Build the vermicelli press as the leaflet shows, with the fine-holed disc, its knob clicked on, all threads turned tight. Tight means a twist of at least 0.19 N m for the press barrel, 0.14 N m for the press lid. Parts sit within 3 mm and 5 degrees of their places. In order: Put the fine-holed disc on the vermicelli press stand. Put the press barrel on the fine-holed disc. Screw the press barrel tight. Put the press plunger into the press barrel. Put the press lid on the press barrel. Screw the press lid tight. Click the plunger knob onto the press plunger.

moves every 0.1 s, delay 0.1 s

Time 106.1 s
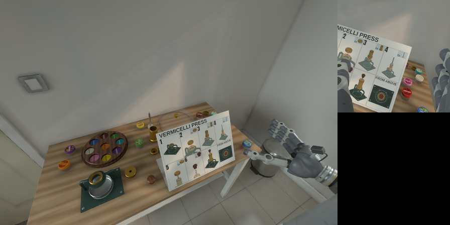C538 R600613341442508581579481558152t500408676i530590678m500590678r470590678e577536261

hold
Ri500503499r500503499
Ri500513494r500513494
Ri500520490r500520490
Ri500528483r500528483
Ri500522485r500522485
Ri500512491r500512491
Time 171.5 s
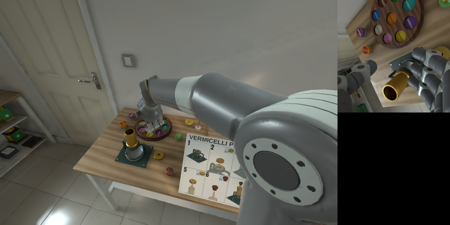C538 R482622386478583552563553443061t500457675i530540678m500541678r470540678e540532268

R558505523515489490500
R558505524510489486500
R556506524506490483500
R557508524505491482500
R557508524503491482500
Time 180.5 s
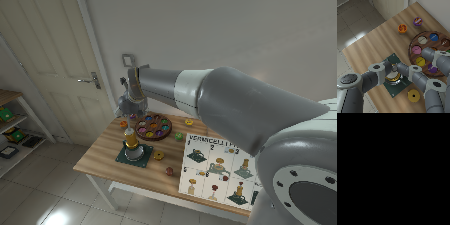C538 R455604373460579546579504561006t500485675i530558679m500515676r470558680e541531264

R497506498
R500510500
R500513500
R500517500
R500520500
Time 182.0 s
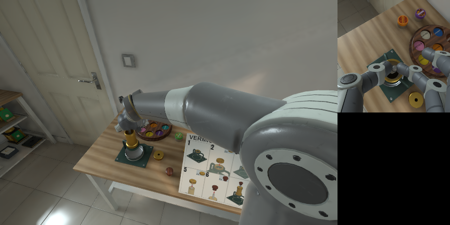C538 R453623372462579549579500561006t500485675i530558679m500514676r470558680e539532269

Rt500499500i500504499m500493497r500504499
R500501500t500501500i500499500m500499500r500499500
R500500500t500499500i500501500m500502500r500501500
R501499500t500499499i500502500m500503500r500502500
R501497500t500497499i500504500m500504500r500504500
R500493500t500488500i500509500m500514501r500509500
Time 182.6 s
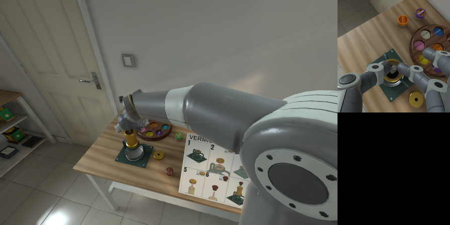C538 R453623372463579549579500561012t500482675i530561679m500517676r470561680e539532269

R500484500t500472501i500515500m500529502r500516500
R502474500t500471501i500511499m500525502r500512499
R512464499500497496500t500478500i500505499m500518501r500506498
R525463497500493491500i500498499m500508500r500498499
R540485495502489488500i500495499r500496499
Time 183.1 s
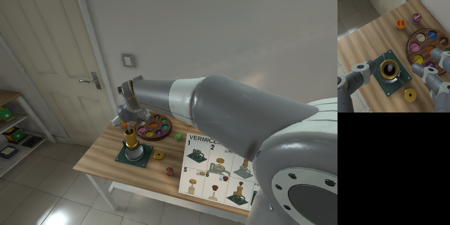C538 R459608372465581547576494565070t500453676i530573678m500546678r470573678e541531262

R549511494504486486500i500494500r500494500
R547531495501486485500i500494500r500494500
R540543496496488484500i500494500r500494500
R530551498487490484500i500493500r500493500
R524555500480492483500i500493500r500493500
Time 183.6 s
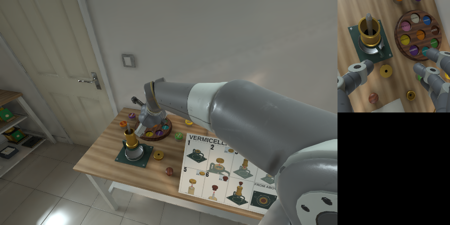C538 R482625369479591535554480582073t500451676i530564678m500547678r470564678e542531263

R517557502478494484500i500493500r500493500
R511559501479496487500i500493500r500493500
R507557500484497490500i500493500r500493500e493522558
R504552500489498494500i500493500r500493500
R503540500494499497500i500493500r500493500
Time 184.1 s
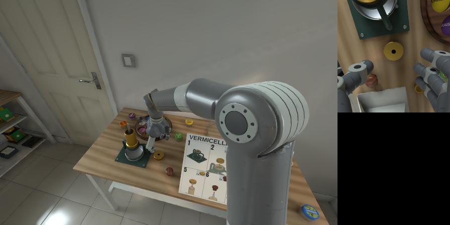C538 R488654368498600503544498590073t500451676i530554678m500547678r470555678e539539290

R501527500i500494500r500494500
R500513499
hold
hold
Rr500499500
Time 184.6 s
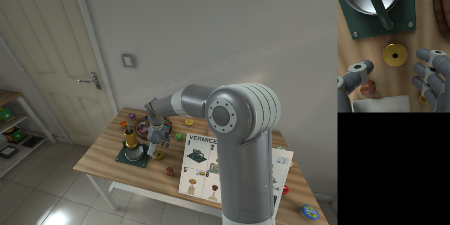C538 R489664369500600500544500590073t500451676i530548678m500547678r470548678e537544299

R500501500t500502500i500497500m500498500r500497500
R500510501t500505500i500498500r500498500
R499519503500500499500t500502500i500498500r500497500
R499523503t500505500i500497500m500497500r500497500
R500522501t500499500i500499500m500499500r500499500
R501518500t500499500
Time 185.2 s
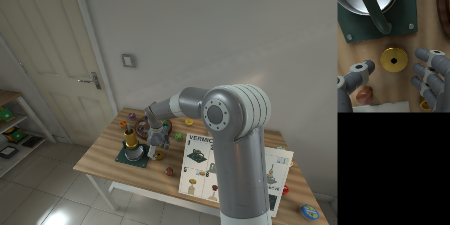C538 R488671369500600500544500590069t500453676i530545678m500545678r470545678e536547303

R500512500
R500506500t500499500
hold
hold
R500500500t500504500i500496500m500496500r500496500
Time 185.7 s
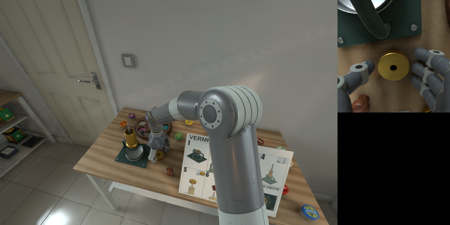C538 R488677370500600500544500590068t500453676i530545678m500544678r470545678e535549306

R500500500500499500500t500512500i500488500m500488500r500488500
Ri500488500m500488500r500488500
Rt500512500i500489500m500489500r500488500
Rt500503499i500501499m500499499r500501499
Rt500510497i500500499m500494498r500500499
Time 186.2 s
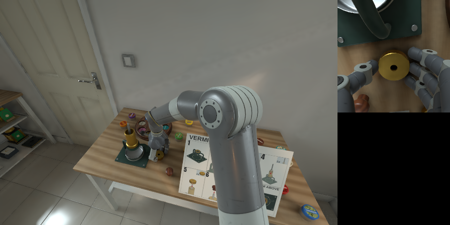C538 R488677370500600500543500590055t500461676i530532678m500539679r470532678e535549306

Rt500516495i500497498m500489497r500497498
Rt500516495
Rt500518496i500492499m500483497r500492499
Rt500516496m500481496
Rt500516496i500494499m500478496r500494499
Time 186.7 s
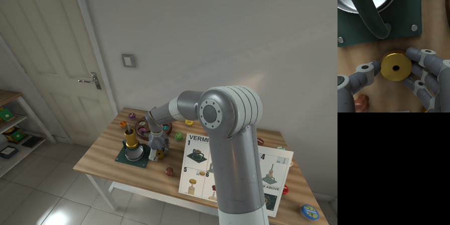C538 R488677370500600500543500590053t500465675i530528677m500541678r470528677e535549306

hold
Ri500496499
R500498500
R500486500
R500472500
R499457500500498500500
R498447500500495500500
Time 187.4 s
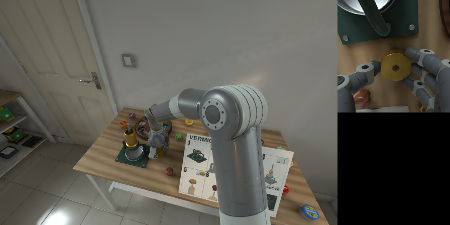C538 R488669370500600500543500591053t500465675i530528676m500541679r470528677e536545301

R496442500500491500500
R494441500499486500500
R491442501499480500500
R489443502500474500500
R486444502500466500500
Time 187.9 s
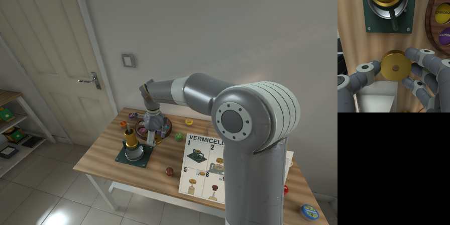C538 R485637370500600501516499599053t500465675i530528676m500541679r470528677e538539290

R483447502499459500500
R481456503499456500500
R480463502499455500500
R480470502500454500500
R481475502500453500500e496509516
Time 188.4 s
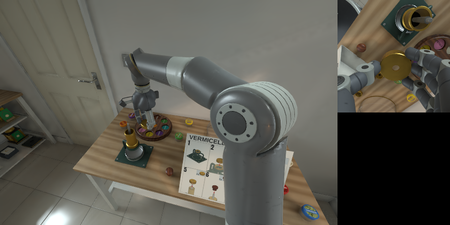C538 R475612371500600500440500580053t500465675i530528676m500541679r470528677e536541294

R481479502500453500500
R481483503500453500500
R479487502500452500500
R479490502500452500500e491512518
R480493502500453500500
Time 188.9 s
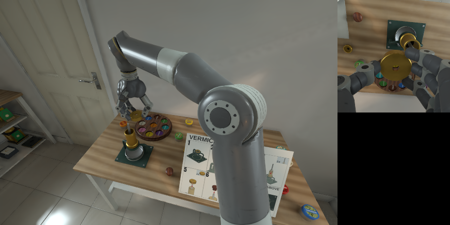C538 R464602372500600500400500501053t500465675i530528676m500541679r470528677e532547303

R481495502500453501500
R480498501500452501500e489514516
R480501501500452500500e490517519
R480504502500453500500e490519520
R480507502500453501500e490518517
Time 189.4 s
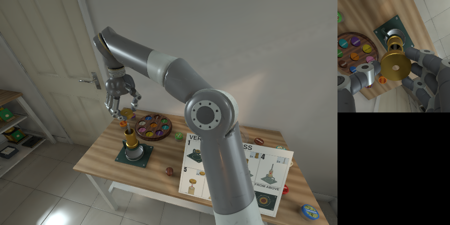C538 R454600373500600500432500427053t500465675i530528676m500541679r470528677e527553310

R480512502500452501500e488515513
R484517501500460500500e491511509
R489519500501474500500
R495514500500486501500
R499505501500495501500
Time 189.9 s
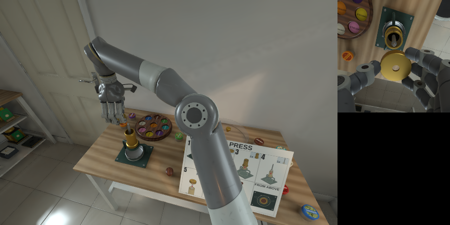C538 R445608373500600500502500400053t500465675i530528676m500541679r470528677e523561317

hold
hold
R502499499
R508500500499500500500
R515501501498500501500
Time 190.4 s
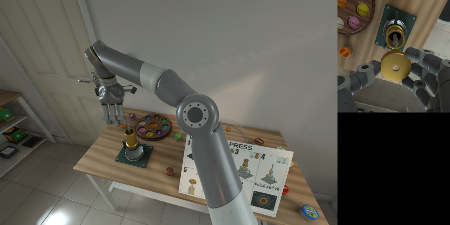C538 R445610373500600500506500400053t500465675i530528676m500541679r470528677e524561317

R519503501
R519505501499499501500
R511508500499499501500
R504511500499500501500
R501514500
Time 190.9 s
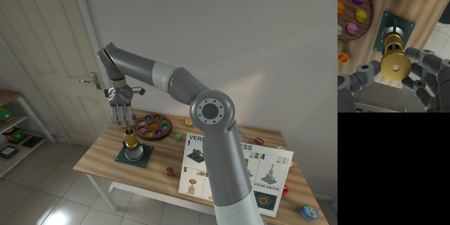C538 R452613374498600498507498400053t500465675i530528676m500541679r470528677e532559318

R500516500
R500517500
R499517500e505506506
R500517500
R501517500
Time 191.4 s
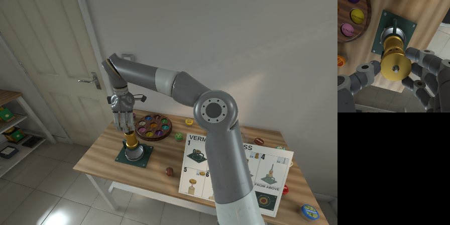C538 R452622374498600497507498400053t500465675i530528676m500541679r470528677e535561320

R500514500t500516497i500496499m500478495
R499511499
R500508500
R501505500
hold
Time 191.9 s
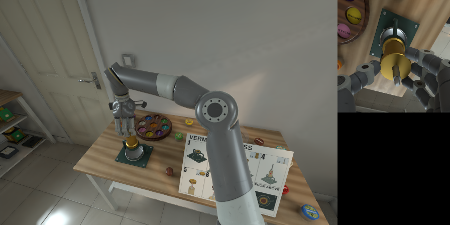C538 R452629374498600497507497400053t500464676i530527676m500540678r470527676e537563322

hold
R501500500500508500500
R501500500500518500500t500518495i500496499m500477495r500495499
R501500499500528500500
R502500499499536500500
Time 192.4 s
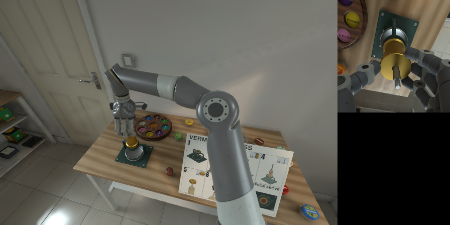C538 R452630374497600498494498400053t500465676i530527676m500540678r470527676e537562322

R502501498499543499500e494487486
R502501498500547499500e486479476
R501500497500548500500
R501500497500548500500
R501500497500547500500
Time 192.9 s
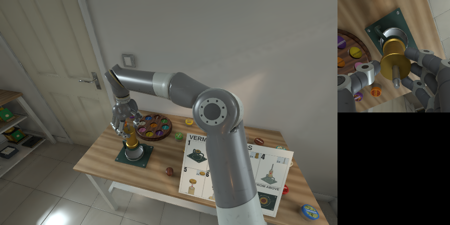C538 R453630374497600501423498437052t500464676i530527676m500540678r470527677e534555314

R500500497500547500500
R500500497500547500500
R500501497500547500500
R499500497500548500500
R499500497500549500500
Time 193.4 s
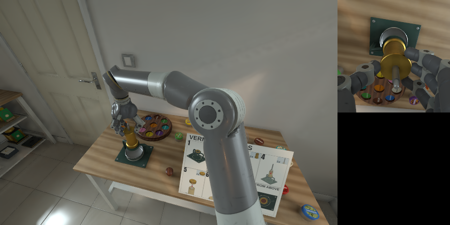C538 R453630373498600504405497532053t500465676i530527676m500540679r470527677e529551307

R498501497500549500500
R498501498500549500500
R498500498499549500500
R498500499500550500500
R498501499500550499500
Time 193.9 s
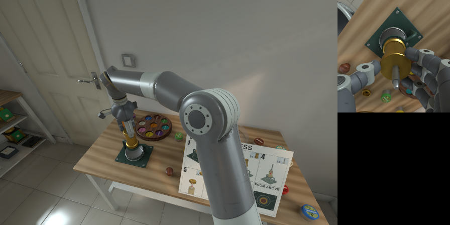C538 R452630372501600503471498596053t500465676i530527676m500540679r470527677e523550304

R497501499500549499500
R497501500500549500500
R498500500500549500500e494502500
R498501501500549500500
R498501501500550500500
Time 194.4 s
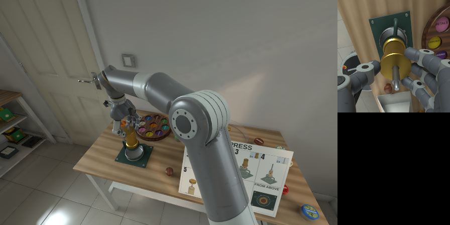C538 R451630373504600500562498579053t500465676i530527676m500540679r470527677e518551303

R499500501500550499500
R499501502500549499500
R499501502500549500500
R500500502501549500500
R501501502500549499500
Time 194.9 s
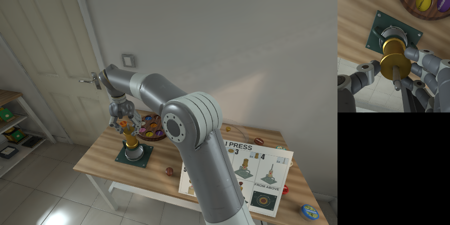C538 R451631373502600497600498504053t500465676i530527676m500540679r470527677e515552303

R501501501500550499500
R501501501500550499500e499499497
R502500501500549500500
R502500501500537500500
R501500500500521499500
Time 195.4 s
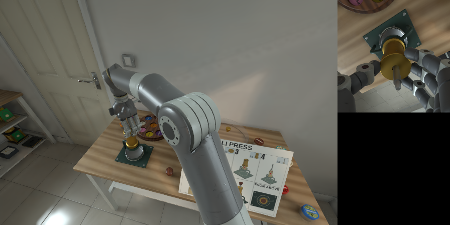C538 R452631374499600496555498417052t500465676i530527676m500540679r470527677e513551300

R501501500500513499500
R501501500500511500500
R501500500500510500500
R501500500500510500500
R501501500500511499500e491500493
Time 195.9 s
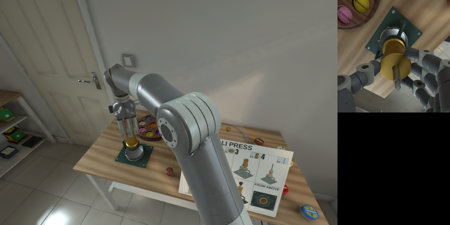C538 R452631374498600497535498406052t500465676i530527676m500540679r470527677e513550299

R501501500499511499500e480502487
R501501500500511500500e476503484
R501501500500511500500e475504482
R501501500500512500500e473506483
R501501500500513499500e472508483
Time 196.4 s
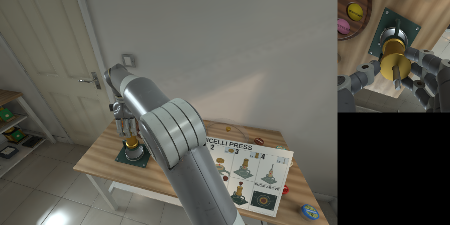C538 R452630374498600497514497401052t500465676i530527676m500540679r470527677e503551292

R501501500500513499500e472511485
R501501500500512500500e473513486
R501500500500509500500e479511490
hold
hold
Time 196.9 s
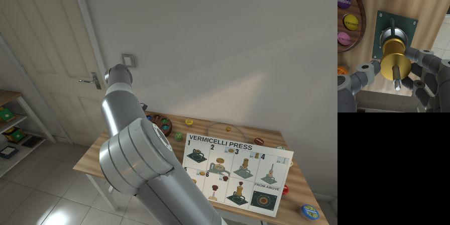C538 R452631374497600498491498400052t500465676i530527676m500540679r470527677e490557284

hold
R501501500500499500500t500509498i500498500m500488498r500498499
R501501500500497500500t500501500i500499500m500499500r500499500e495504499
R500501500500493500500t500498500i500502500m500501500r500502500e493506499
R500501500500487500500t500497500i500503500m500503500r500503500
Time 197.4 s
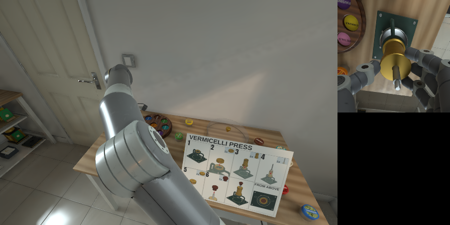C538 R452630374497600498494498400055t500464676i530527677m500541679r470527677e488558283

R500501500500476500500t500497500i500504500m500503500r500504500
R499501501500465500500t500492500i500512501m500507500r500513501
R498500500500456500500t500490500i500513501m500508500r500517501
R498499499500451500500t500493500i500511501m500504499r500514501
R498499499500449500500m500498499r500506500
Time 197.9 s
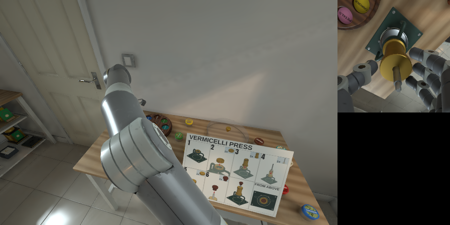C538 R452631374499600497545498411068t500457676i530538677m500548679r470539678e491556286

R499500499500448501500t500499500i500503500m500495499r500501500
R499500499500448501500m500496500
R500499498500448500500
R499500498500448500500
R500500498500448501500
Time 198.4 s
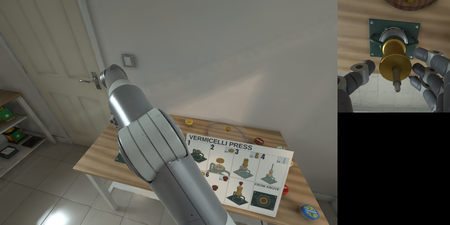C538 R451631374502600498599498490068t500454676i530544678m500545678r470545678e497553289

R501500498500448501500
R502500498500449501500
R501500498499449501500
R501500499499448500500
R502500500500448500500
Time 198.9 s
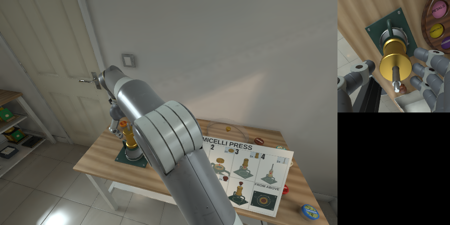C538 R451631373502600500553498585068t500454676i530544678m500545678r470545678e505550291

R502501499500448501500
R502500500499449501500
R501499500499451501500
R501500500499451501500
R502501500500451500500
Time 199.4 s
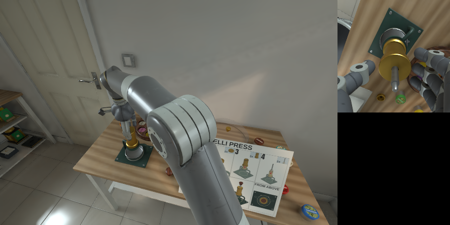C538 R452631372501600501468499595068t500454676i530544678m500545678r470545678e510549293

R501501501500450500500
R500500501499450500500
R500500501499451500500
R501500501499451500500
R500500501499451500500e504501505
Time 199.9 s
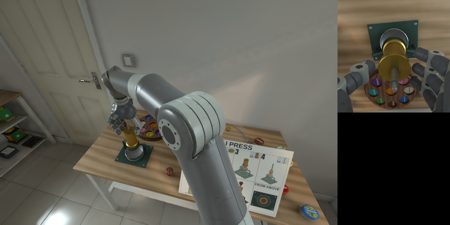C538 R452631373500600501404500527068t500454676i530544678m500545678r470545678e514548296

R500500501500451500500
R499500500500451500500
R500500500499450500500
R500500501499450500500
R500500501500451501500
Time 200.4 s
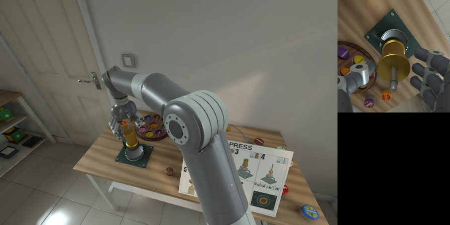C538 R452632373500600500429500430068t500454676i530544678m500545678r470545678e518550301

R500500500500451501500
R500500499500451500500
R499500500500456500500
R499500500500471500500
R500500500500485500500
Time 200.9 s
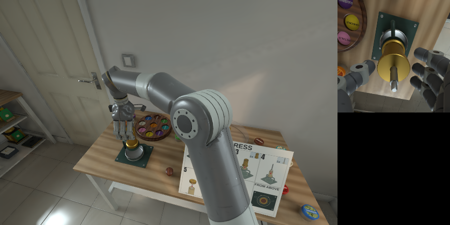C538 R452632373500600500509500400068t500454676i530544678m500545678r470545678e521551304

R500500500500491500500e507502506
R500501499500491500500e514506514
R501501500500491500500e520510521
R500501500499491500500e523515526
R500498500500492500500e521515525
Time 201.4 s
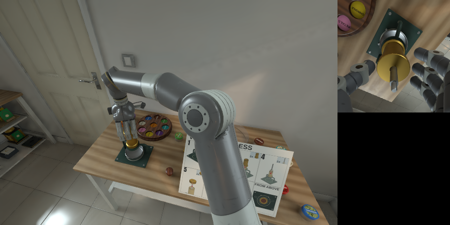C538 R452632373501600500527500404068t500454676i530544678m500545678r470545678e526553309

R500498501
hold
hold
hold
R501500500500501501500t500506500i500495500m500494500r500494500
